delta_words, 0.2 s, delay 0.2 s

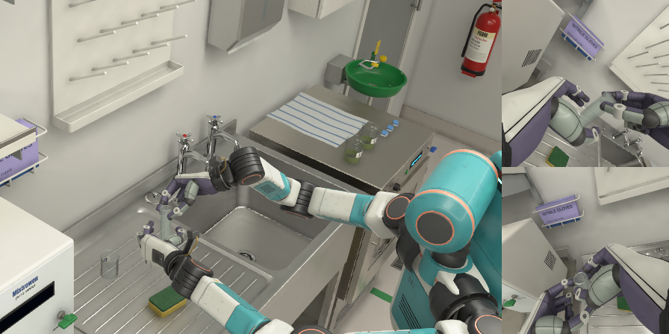R -57 1063 1368, -51 64 -58, -66 15 74, 21, tips 15 27 122, 24 63 123, 7 63 123, -8 28 65, -17 31 57. L -59 1107 1352, 14 21 97, 99 -10 -12, 52, tips 15 -14 122, 24 -81 123, 6 -81 123, -9 -31 78, -18 -32 70. Camera 1511, 8 55 83, 99 -13 0

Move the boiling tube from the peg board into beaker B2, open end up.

R down 2 away 5 close 15t502517495i499494499m499489496r500500497l501500500 L up 1 near 5 open 1t500500500i500500500m500500500r500500500l500500501
